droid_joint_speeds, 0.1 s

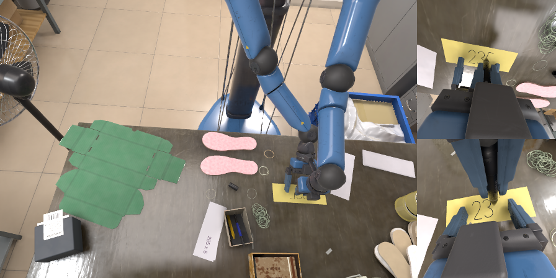R joints -46 32 32 -56 -43 85, 584 132 19, 75 -3 -66, -4 -100 0, 94. L joints -11 38 47 1 -90 8, 608 113 73, -11 1 -99, -4 -100 0, 16. Torso joints 715. Base. Camera 882 -271 973, -47 4 -88, -1 100 5

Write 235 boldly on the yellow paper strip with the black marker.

[0.00, 0.00, 0.00, 0.00, 0.00, 0.00, 0.00, -0.02, 0.06, -0.11, 0.00, 0.05, 0.01, 1.00, 0.000, 0.000, 0.000, 0.00]
